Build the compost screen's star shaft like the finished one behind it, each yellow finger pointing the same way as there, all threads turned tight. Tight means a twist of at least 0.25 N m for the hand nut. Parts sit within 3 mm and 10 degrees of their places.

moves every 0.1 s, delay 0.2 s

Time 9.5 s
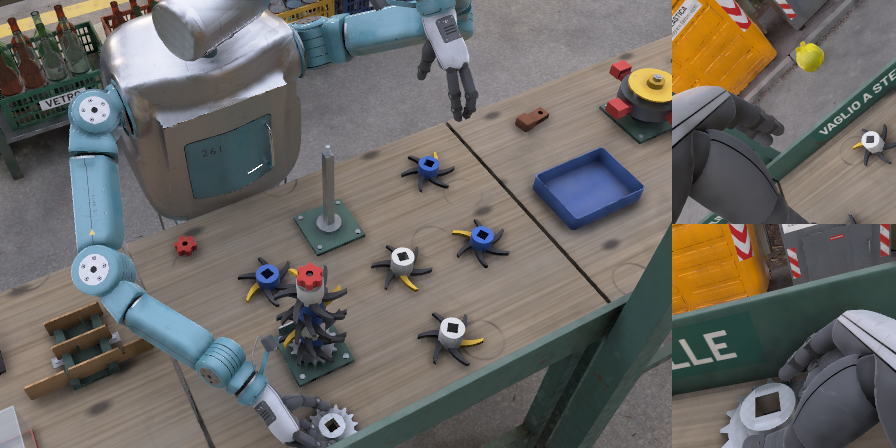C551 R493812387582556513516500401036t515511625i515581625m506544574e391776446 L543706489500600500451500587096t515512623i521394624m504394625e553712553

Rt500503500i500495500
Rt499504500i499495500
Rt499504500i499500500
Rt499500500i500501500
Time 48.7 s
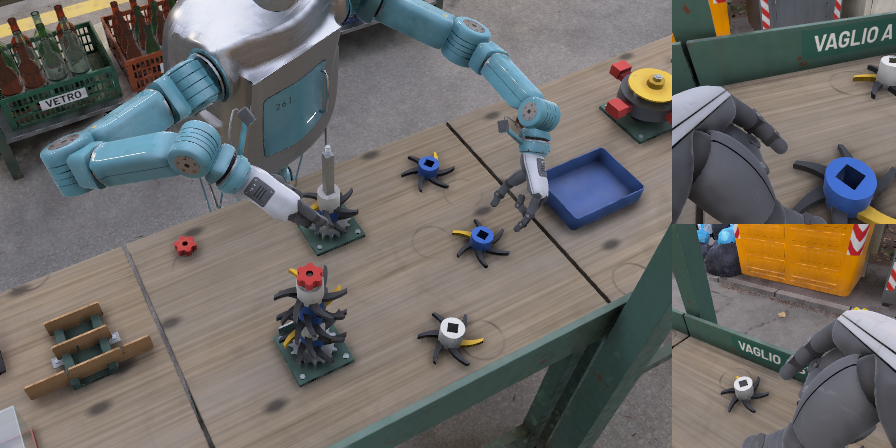C551 R486735450551577539560500420038t515510625i515583625m506543574e384730472 L590802502446579470451500587042t515493624i515414626m506457574e574765603

hold
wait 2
L493502496
L486504492
L481507489
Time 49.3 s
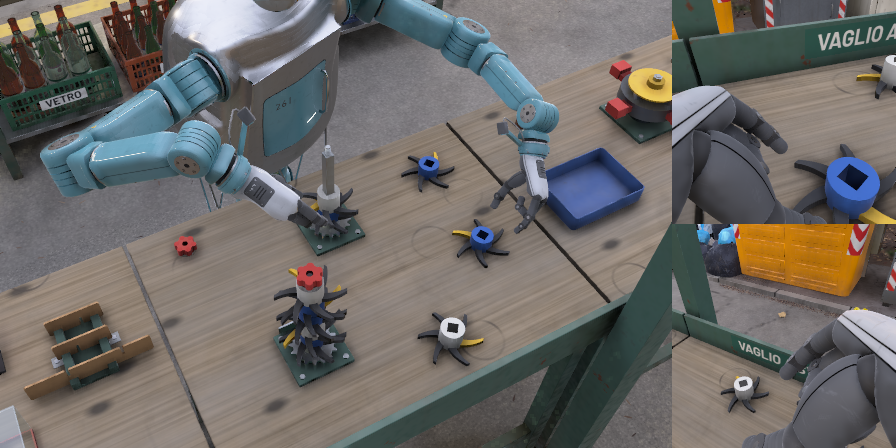C551 R486735450551577539560500420038t515510625i515583625m506543574e384730472 L590803501447579469450500587042t515493624i515414626m506457574e574766603

L479509488t500498500i500502500
L480512489t500495500i500504500
L484513491
L490511494t500496500i500504500
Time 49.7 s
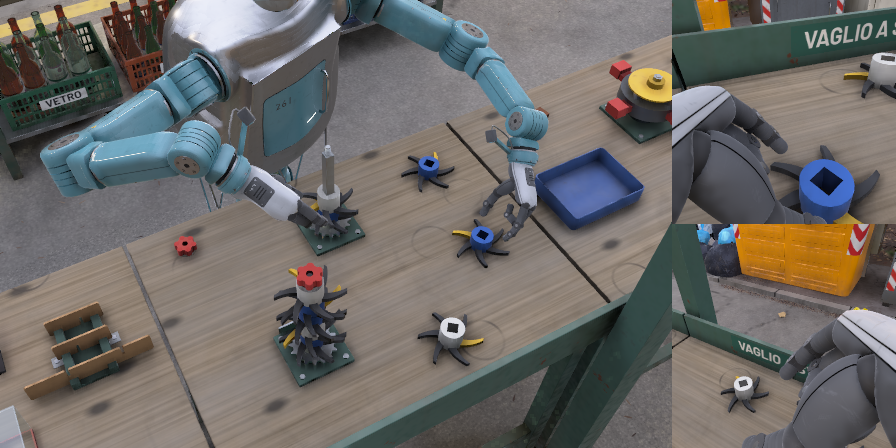C551 R486735450551577539560500420038t515510625i515583625m506543574e384730472 L583805497447579469450500587042t515493624i515414626m506457574e573767601

L494509497t500497500i500504500
L497506499t500497500i500504500
Lt500497500i499505500
Lt500496500i499505500
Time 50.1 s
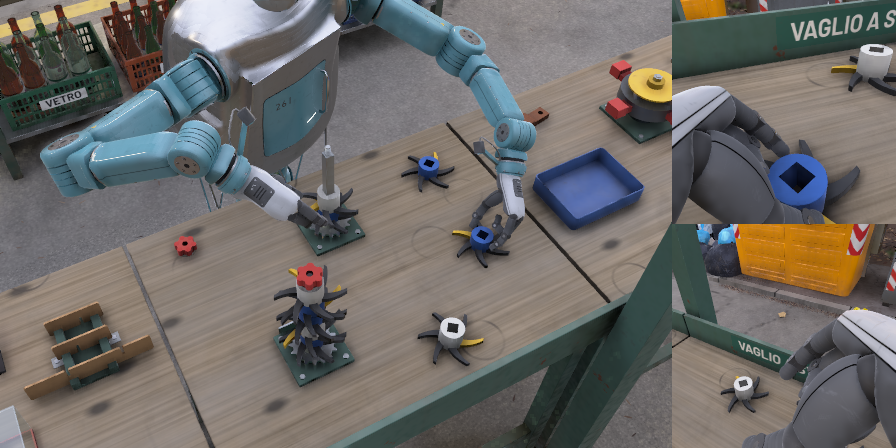C551 R486735449551577539560500420038t515510625i515583625m506543574e384730472 L578810494446579469450500587034t515487624i515419626m506457574e571770600

Lt500496500i500506500
Lt500496500i500501500
Lt501494499i501508498m500500499
Lt501487498i502515497m500500497
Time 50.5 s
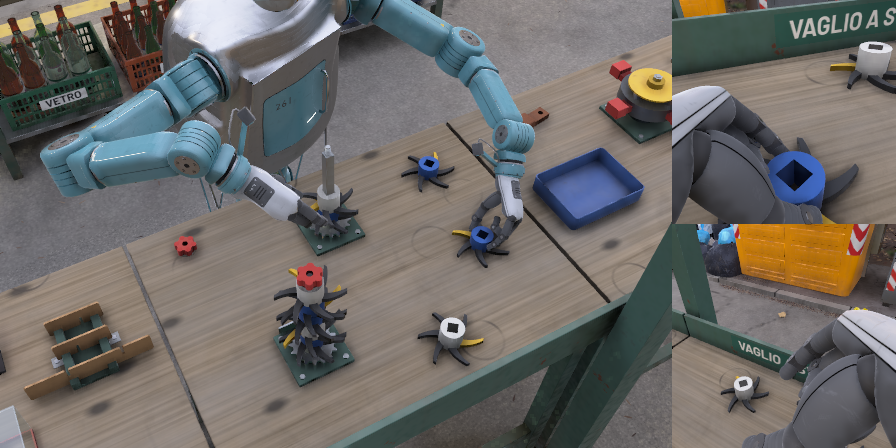C551 R486735450551577539560500420038t515510625i515583625m506543574e384730472 L578811494447579469450500587029t515484625i515424626m506457574e571770600

Lt502481496i503521495
L501498500t501480496i502519496m500500497
L501488500t501479496i502520495m500500497
L499477500500501500500m500500497e506486501
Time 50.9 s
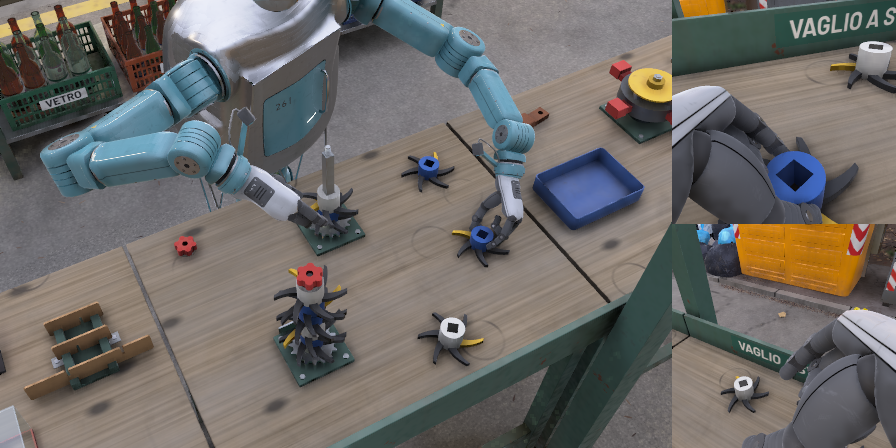C551 R486735450551577539560500420038t515510625i515583625m506543574e384730472 L578811494447579469450500587027t515483624i516426625m506457571e571770600

L493465500500503500500t502480496m500500497
L486457501500505500500
L480453502500506500500m500500497
L477453503500507500500
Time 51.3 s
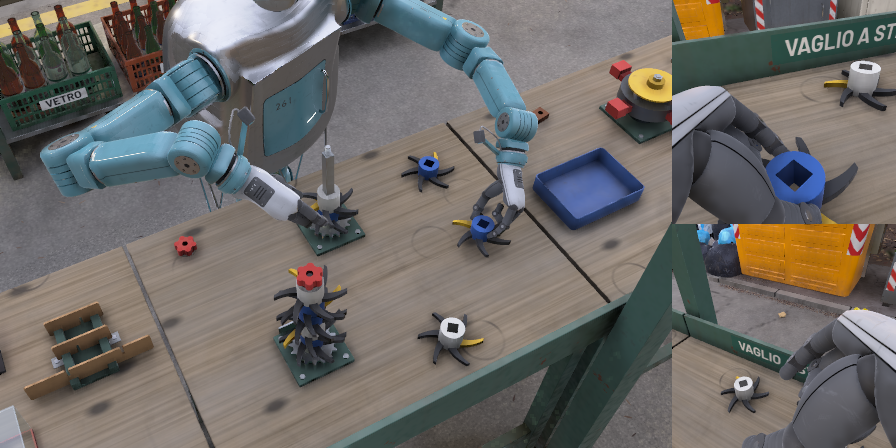C551 R486735450551577539560500420038t515510625i515583625m506543574e384730472 L576799494446579471453500588026t515483624i515426625m506457568e573765600

L475454503500507500500m500500497
L475454503500506501500e504478499
L474454503500506501500e503477498
L473455504500507500500m500499499e502478496
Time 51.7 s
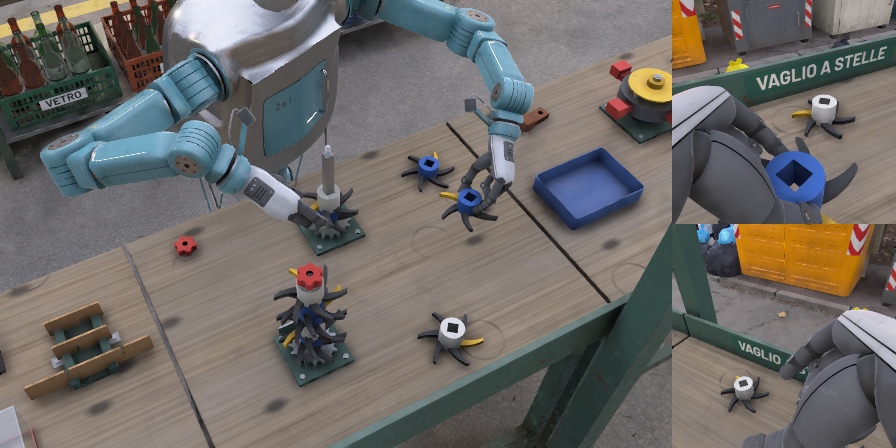C551 R486735450551577539560500420038t515510625i515583625m506543574e384730472 L566780496444579476461500592026t515483624i515426625m506457564e576757601

L471457504500507500500e500480494
L470458503500506500500e499480493
L466460504500506501500e498480492
L463464505500506501500
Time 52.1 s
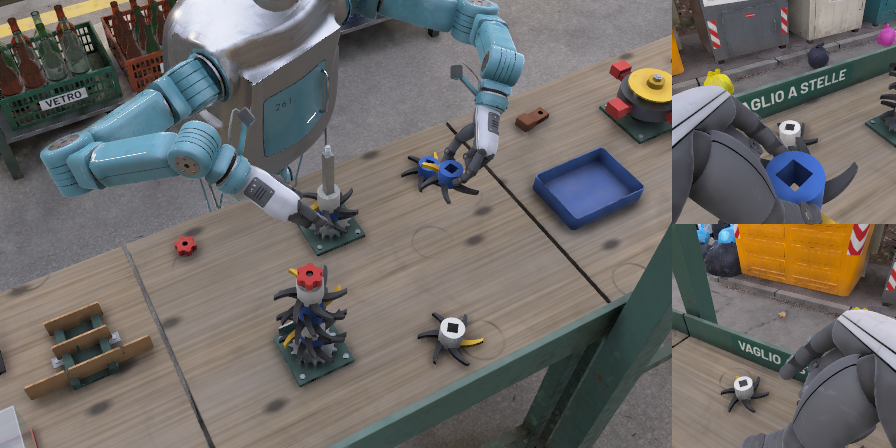C551 R487735449551577539560500420038t515510625i515583625m506543574e384730472 L554760498441579481470500595027t515483624i515426625m506456563e577748599

L459469505500507500500
L456475506499507500500
L452484506500506500500
L450492506500506501500
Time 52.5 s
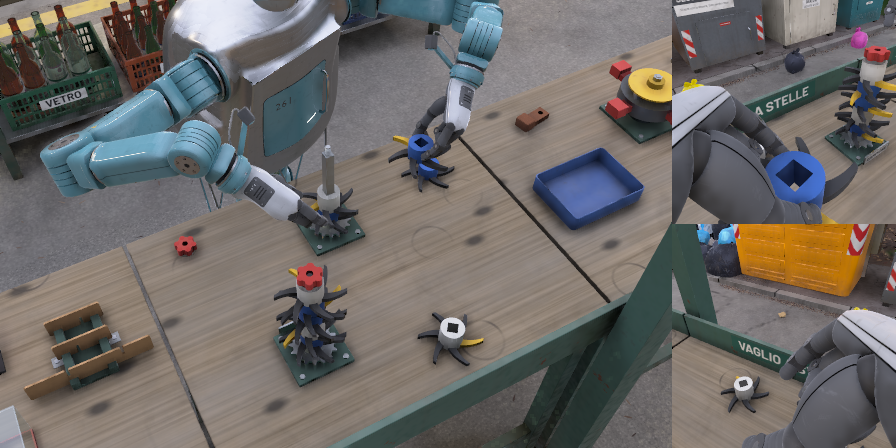C551 R486735450551577539560500420038t515510625i515583625m506543574e384730472 L537746500440579487479500598027t515483624i515426625m506456563e575740595

L449497507500506501500e494493489
L449499507500506500500e493493488
L450501507500507500500e491495484
L453503506500506501500e491497484
